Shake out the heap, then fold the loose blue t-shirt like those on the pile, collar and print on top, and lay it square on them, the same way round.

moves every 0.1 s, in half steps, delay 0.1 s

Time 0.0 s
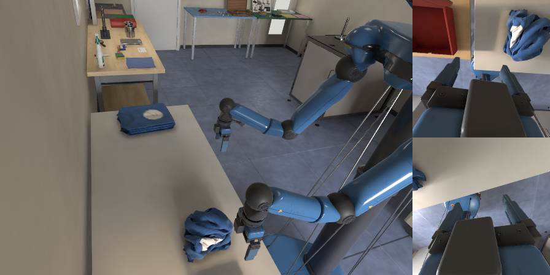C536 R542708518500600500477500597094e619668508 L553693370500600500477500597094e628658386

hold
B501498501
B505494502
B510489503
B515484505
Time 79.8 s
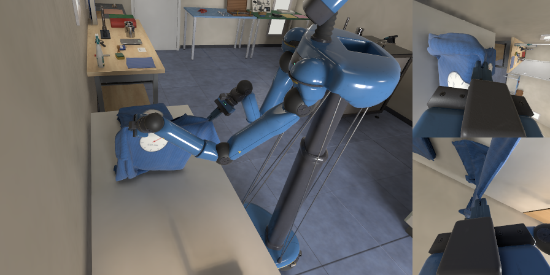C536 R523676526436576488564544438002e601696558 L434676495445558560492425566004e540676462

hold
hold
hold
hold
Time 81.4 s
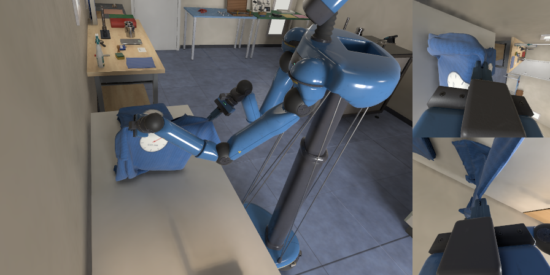C536 R523676526436576488564544438002e601696558 L435676495445558560492425566004e540676462

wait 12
R502498504 L499500503
R500498506 L498500505 B499502500
R499500509 L497498508 B498504500
R497500510 L496498510 B497506500
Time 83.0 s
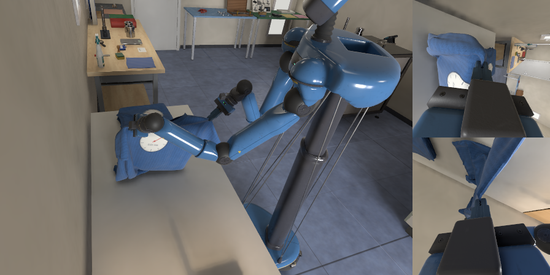C536 R523676526436576488565544438002e601696558 L434676495445558560492425566004e540676462

R498498512 L496498512 B496507500
R498498516 L495498515 B495508499
R496498521 L493498520 B495509499
R493498525 L493498525 B495511500
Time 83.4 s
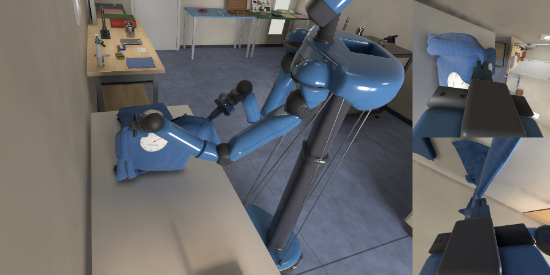C536 R524676526436576488564544438002e602697556 L434676495445558560492425566004e540675461

R493500526 L491498525 B494512500
R493500526 L491500525 B493512500
R493498526 L491500525 B493513500
R492498529 L492498527 B493514500
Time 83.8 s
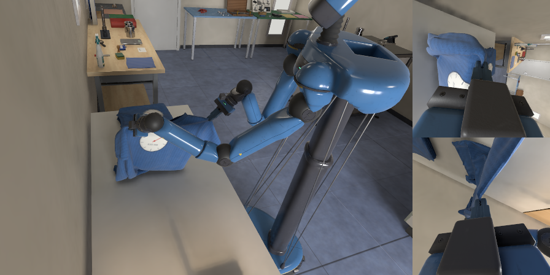C536 R523676526436576488564544438002e604697553 L434677495445558560492425566004e540674458

R492498529 L491498530 B493514500
R491500532 L491500530 B492514500
R491500532 L491498530 B492514500
R492500529 L491498530 B493514499
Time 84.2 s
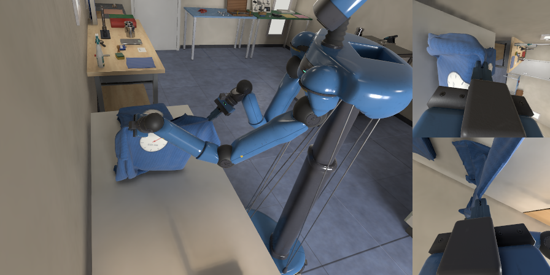C536 R523676526436576488564544438002e605697548 L434676495445558560492425566004e541672454

R492498529 L490498528 B493513499
R492498529 L489498526 B493512500
R493500526 L491498525 B494512500
R495500524 L495500524 B495511500
